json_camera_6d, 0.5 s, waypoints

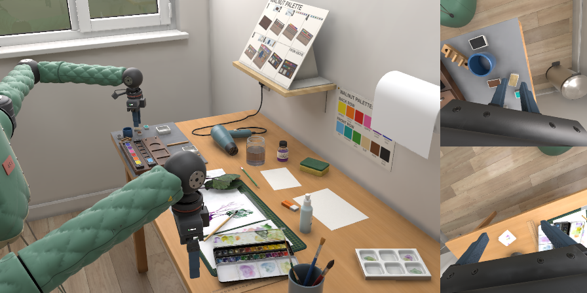R -68 240 1052, 2 90 43, -24 -41 88, 110. L -371 -107 2130, 2 90 43, 10 -43 90, 27. Base. Camera 857, -2 -90 -43
{"right": {"position": [-0.068, 0.240, 1.052], "rotation": [-0.971, 0.117, -0.210, -0.239, -0.412, 0.879], "gripper": 0.110}, "left": {"position": [-0.371, -0.107, 2.130], "rotation": [-0.995, -0.023, 0.096, 0.097, -0.427, 0.899], "gripper": 0.027}, "base": [0.000, 0.000, 0.000]}

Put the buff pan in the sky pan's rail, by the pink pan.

{"right": {"position": [-0.068, 0.240, 1.052], "rotation": [-0.971, 0.116, -0.210, -0.239, -0.413, 0.879], "gripper": 0.110}, "left": {"position": [-0.371, -0.087, 2.139], "rotation": [-0.995, -0.023, 0.097, 0.098, -0.427, 0.899], "gripper": 0.027}, "base": [0.000, 0.000, 0.000]}
